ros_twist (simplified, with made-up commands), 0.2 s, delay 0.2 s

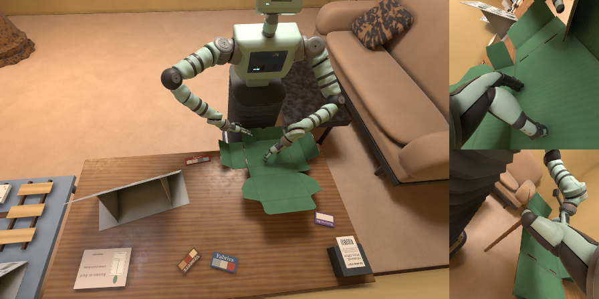R 319 -165 800, 3 15 -99, 19 97 15, 45, tips 51 68 52, 22 121 81, 3 131 84. L 457 19 779, 1 -2 -100, -43 90 -2, 81, tips 14 6 103, 18 -89 104, 4 -89 105. Base. Camera 1025 -322 1769, -54 7 -84, 10 99 2

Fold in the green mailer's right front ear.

right_twist: {linear: {x: 0.059, y: -0.155, z: 0.009}, angular: {x: 0.00, y: 0.00, z: 0.00}}
right_gripper: {position: 0.044}
right_thumb: {thumb_x: 0.000, thumb_y: 0.000, thumb_z: 0.000}
right_index: {index_x: 0.001, index_y: -0.005, index_z: 0.002}
right_middle: {middle_x: 0.000, middle_y: 0.000, middle_z: 0.000}
left_twist: {linear: {x: -0.003, y: -0.004, z: 0.002}, angular: {x: 0.00, y: 0.00, z: 0.00}}
left_gripper: {position: 0.081}
left_thumb: {thumb_x: 0.000, thumb_y: 0.000, thumb_z: 0.000}
left_index: {index_x: 0.000, index_y: 0.000, index_z: 0.000}
left_middle: {middle_x: 0.000, middle_y: 0.000, middle_z: 0.000}
cmd_vel: {linear: {x: 0.000, y: 0.000}, angular: {z: 0.00}}
